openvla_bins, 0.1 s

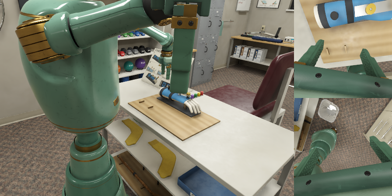R 49 -43 293, -3 91 42, -18 41 -89, 110. L 115 -144 1274, -2 90 44, 26 43 -86, 80. Base. Camera 620, 3 -91 -42

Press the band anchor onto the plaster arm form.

128 128 128 128 128 128 255 124 127 122 128 128 128 189 128 128 128
